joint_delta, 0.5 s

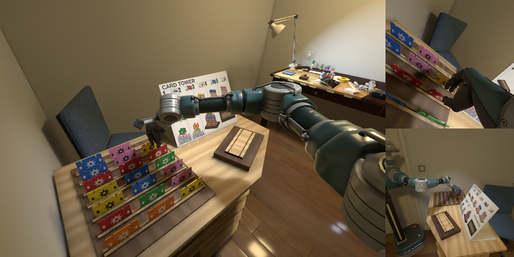R joints 76 73 -84 93 54 -62 60, 581 -434 96, -1 0 -100, 87 -49 -1, 16, tips 15 31 124, 24 62 125, 6 62 126, -10 40 66, -21 39 59. Torso joints 661. Base. Camera 253 30 544, 29 -78 -56, -93 -36 2

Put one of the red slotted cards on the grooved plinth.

R466497493488480541520488t500506500i500493500m500492500r500500500l500500500 B500500500
